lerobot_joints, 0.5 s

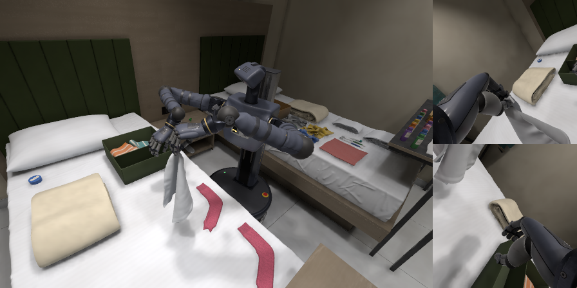R joints 107 63 -100 128 54 -73 61, 521 -241 783, 18 -15 -97, 98 13 16, 44, tips 15 17 124, 21 76 126, 4 76 126, -12 77 122, -28 79 109. L joints 111 30 -82 78 97 -51 8, 648 26 1002, 28 -28 -92, -65 65 -40, 0, tips 16 -38 125, 22 -53 126, 4 -50 126, -13 -47 121, -28 -49 109. Torso joints 415. Base. Camera 1055 478 1437, -68 -47 -56, -60 79 7
{"right_j1.pos": 106.7, "right_j2.pos": 62.9, "right_j3.pos": -99.9, "right_j4.pos": 127.7, "right_j5.pos": 54.0, "right_j6.pos": -73.3, "right_j7.pos": 61.4, "right_grip.pos": 46, "right_thumb_x.pos": 15.3, "right_thumb_y.pos": 17.4, "right_thumb_z.pos": 124.5, "right_index_x.pos": 21.0, "right_index_y.pos": 76.4, "right_index_z.pos": 125.5, "right_middle_x.pos": 3.9, "right_middle_y.pos": 76.3, "right_middle_z.pos": 125.5, "right_ring_x.pos": -12.4, "right_ring_y.pos": 77.3, "right_ring_z.pos": 121.6, "right_little_x.pos": -27.7, "right_little_y.pos": 79.0, "right_little_z.pos": 109.3, "left_j1.pos": 110.8, "left_j2.pos": 30.3, "left_j3.pos": -81.9, "left_j4.pos": 78.3, "left_j5.pos": 97.2, "left_j6.pos": -51.4, "left_j7.pos": 8.0, "left_grip.pos": 0, "left_thumb_x.pos": 16.0, "left_thumb_y.pos": -38.4, "left_thumb_z.pos": 124.6, "left_index_x.pos": 21.8, "left_index_y.pos": -52.7, "left_index_z.pos": 126.4, "left_middle_x.pos": 4.3, "left_middle_y.pos": -50.0, "left_middle_z.pos": 125.5, "left_ring_x.pos": -12.8, "left_ring_y.pos": -47.1, "left_ring_z.pos": 121.5, "left_little_x.pos": -27.6, "left_little_y.pos": -48.7, "left_little_z.pos": 109.1, "t1.pos": 414.6, "forward.pos": 0.0, "left.pos": 0.0, "turn_left.pos": 0.0}

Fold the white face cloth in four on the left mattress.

{"right_j1.pos": 106.9, "right_j2.pos": 60.5, "right_j3.pos": -100.9, "right_j4.pos": 122.5, "right_j5.pos": 58.3, "right_j6.pos": -64.4, "right_j7.pos": 50.5, "right_grip.pos": 46, "right_thumb_x.pos": 15.4, "right_thumb_y.pos": 17.1, "right_thumb_z.pos": 124.5, "right_index_x.pos": 20.9, "right_index_y.pos": 76.3, "right_index_z.pos": 125.5, "right_middle_x.pos": 3.9, "right_middle_y.pos": 76.4, "right_middle_z.pos": 125.5, "right_ring_x.pos": -12.4, "right_ring_y.pos": 77.7, "right_ring_z.pos": 121.6, "right_little_x.pos": -27.6, "right_little_y.pos": 78.9, "right_little_z.pos": 109.2, "left_j1.pos": 109.2, "left_j2.pos": 31.3, "left_j3.pos": -78.5, "left_j4.pos": 78.9, "left_j5.pos": 103.4, "left_j6.pos": -54.8, "left_j7.pos": -0.7, "left_grip.pos": 0, "left_thumb_x.pos": 21.1, "left_thumb_y.pos": -80.1, "left_thumb_z.pos": 100.4, "left_index_x.pos": 18.0, "left_index_y.pos": -24.3, "left_index_z.pos": 112.2, "left_middle_x.pos": 5.0, "left_middle_y.pos": -37.8, "left_middle_z.pos": 118.4, "left_ring_x.pos": -12.5, "left_ring_y.pos": -47.3, "left_ring_z.pos": 121.8, "left_little_x.pos": -27.7, "left_little_y.pos": -49.4, "left_little_z.pos": 108.8, "t1.pos": 415.2, "forward.pos": 0.1, "left.pos": 0.0, "turn_left.pos": 0.0}
